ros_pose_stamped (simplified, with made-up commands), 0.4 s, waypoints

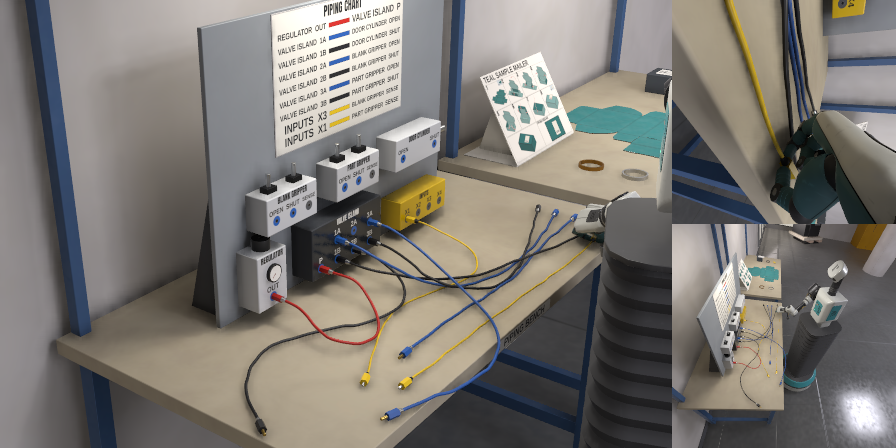R 162 -513 1, -22 -66 -72, 95 -32 0, 1, tips 17 36 105, 18 59 107, 7 44 69, -10 40 61, -21 40 55. Base. Camera 175 1663 963, 27 -88 -40, -96 -29 -1
pose: {position: {x: 0.1624, y: -0.5132, z: 0.0009}, orientation: {x: 0.754, y: 0.541, z: -0.302, w: 0.219}}
gripper: {position: 0.0011}
thumb: {thumb_x: 0.0175, thumb_y: 0.0357, thumb_z: 0.1052}
index: {index_x: 0.0183, index_y: 0.0594, index_z: 0.1067}
middle: {middle_x: 0.0066, middle_y: 0.0441, middle_z: 0.0686}
ring: {ring_x: -0.0097, ring_y: 0.0400, ring_z: 0.0608}
little: {little_x: -0.0212, little_y: 0.0395, little_z: 0.0551}
base: {forward: 0.0000, left: 0.0000, turn_left: 0.000}

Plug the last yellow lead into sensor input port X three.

pose: {position: {x: 0.1615, y: -0.5144, z: 0.0044}, orientation: {x: 0.754, y: 0.540, z: -0.305, w: 0.218}}
gripper: {position: 0.0000}
thumb: {thumb_x: 0.0198, thumb_y: 0.0513, thumb_z: 0.0959}
index: {index_x: 0.0217, index_y: 0.0430, index_z: 0.0971}
middle: {middle_x: 0.0066, middle_y: 0.0441, middle_z: 0.0641}
ring: {ring_x: -0.0096, ring_y: 0.0410, ring_z: 0.0575}
little: {little_x: -0.0211, little_y: 0.0407, little_z: 0.0521}
base: {forward: 0.0000, left: -0.0002, turn_left: 0.000}
